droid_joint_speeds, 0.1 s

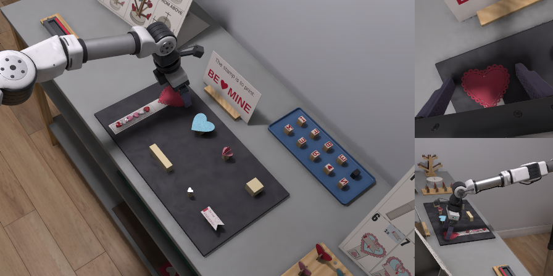R joints -22 91 114 35 68 62 1, 994 62 33, 25 -6 -97, -19 -98 2, 98. Torso joints 629. Base. Camera 420 -573 1040, 43 37 -82, 74 -66 9

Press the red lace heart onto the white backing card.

[0.00, -0.03, 0.01, 0.01, 0.01, -0.03, -0.01, 0.11, 0.000, 0.000, 0.000, 0.00]
